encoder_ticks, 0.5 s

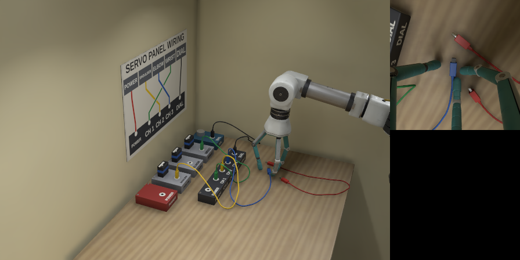R joints -42 78 67 91 -97 96 6, 426 -623 774, 5 -1 -100, -96 27 -5, 30, tips 0 -35 200, 11 10 201, -10 10 201. Torso joints 170. Base. Camera 394 702 1587, 19 -87 -46, -98 -22 1
1567,2935,2806,3083,943,3145,2111,30,0,-35,200,11,10,201,-10,10,201,170,0,0,2048

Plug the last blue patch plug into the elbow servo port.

1572,2958,2829,3075,948,3189,2466,31,0,-35,200,12,8,200,-13,8,200,169,0,0,2048
